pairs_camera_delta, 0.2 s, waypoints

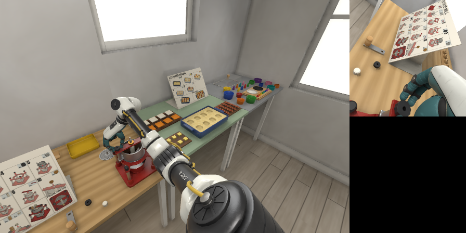R -279 147 725, 0 83 56, -89 25 -37, 22, tips 16 27 124, 24 64 125, 5 63 125, -9 41 57, -22 42 52. Base. Camera 746, 0 -83 -56

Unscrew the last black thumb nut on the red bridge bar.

position x=+2 y=+0 z=+0 rotation rx=+0.2 ry=+19.1 rz=+12.9 grip=+8 thumb thumb_x=+0 thumb_y=-4 thumb_z=+0 index index_x=+0 index_y=+5 index_z=+0 middle middle_x=+0 middle_y=+6 middle_z=+0 ring ring_x=+0 ring_y=+0 ring_z=+1 little little_x=+0 little_y=-1 little_z=+1 | base forward=+0 left=+0 turn_left=+0.0
